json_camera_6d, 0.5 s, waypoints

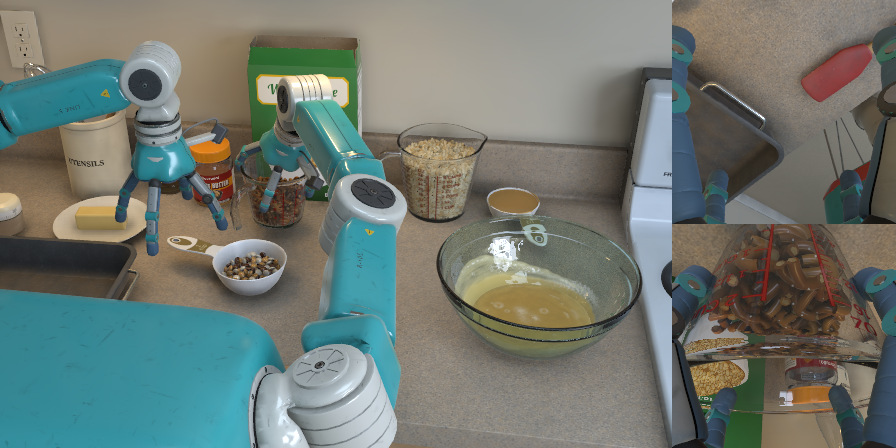R -104 -77 1471, -27 52 81, -93 -35 -8, 108, tips 0 -62 124, 61 0 124, 0 59 123, -62 0 123. L -229 -7 1206, 2 85 53, 99 8 -15, 126, tips 0 73 123, 73 0 123, 0 -73 123, -73 0 123. Camera 811, -2 -85 -53
{"right": {"position": [-0.104, -0.077, 1.471], "rotation": [-0.238, 0.780, -0.579, -0.934, -0.348, -0.085], "gripper": 0.108, "thumb": [0.000, -0.062, 0.124], "index": [0.061, 0.000, 0.124], "middle": [0.000, 0.059, 0.123], "ring": [-0.062, 0.000, 0.123]}, "left": {"position": [-0.229, -0.007, 1.206], "rotation": [0.170, -0.521, 0.837, 0.985, 0.075, -0.154], "gripper": 0.126, "thumb": [0.000, 0.073, 0.123], "index": [0.073, 0.000, 0.123], "middle": [0.000, -0.073, 0.123], "ring": [-0.073, 0.000, 0.123]}}

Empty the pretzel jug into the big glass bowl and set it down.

{"right": {"position": [-0.003, -0.109, 1.367], "rotation": [-0.390, 0.730, -0.561, -0.890, -0.455, 0.027], "gripper": 0.093, "thumb": [0.000, -0.027, 0.123], "index": [0.007, -0.002, 0.114], "middle": [0.000, 0.007, 0.114], "ring": [-0.008, -0.002, 0.116]}, "left": {"position": [-0.229, -0.007, 1.205], "rotation": [0.170, -0.522, 0.836, 0.985, 0.076, -0.153], "gripper": 0.126, "thumb": [0.000, 0.073, 0.123], "index": [0.073, 0.000, 0.123], "middle": [0.000, -0.073, 0.123], "ring": [-0.073, 0.000, 0.123]}}
